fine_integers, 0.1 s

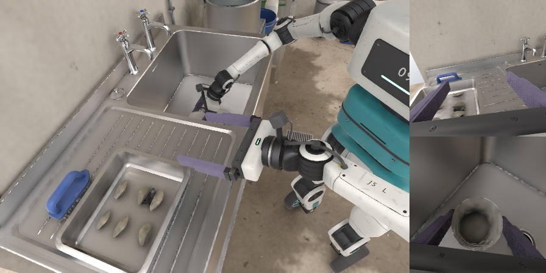R 439 -554 92, 52 -16 -84, -29 -96 0, 100. L 567 -150 509, 60 -77 -22, -79 -62 0, 128. Camera 677 205 982, -21 -58 -79, -90 43 -8
43942,-55384,9224,29077,-4332,8525,9977,56733,-14974,50877,18927,-9242,15071,12766

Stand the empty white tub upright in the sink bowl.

43935,-55367,9118,29067,-4321,8522,12774,56724,-14967,50875,18923,-9241,15072,12767
